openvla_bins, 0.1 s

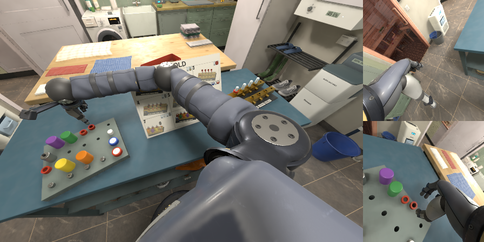R -438 -8 539, 0 61 79, -81 -47 36, 39, tips 15 20 124, 24 74 125, 6 73 125, -10 40 66, -22 39 60. L -568 407 41, 0 61 79, 96 22 -16, 96, tips 15 12 123, 21 -106 124, 4 -106 125, -12 -107 122, -28 -104 102. Base. Head -45 52. Camera 520, 0 -61 -79

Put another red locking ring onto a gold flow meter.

128 128 128 128 128 128 104 128 128 128 128 128 128 128 128 128 128 128 128 128 128 128 128 128 128 128 128 128 255 128 128 128 128 128 128 128 128 128 128 128 128 128 128 128 128 128 128 128 128
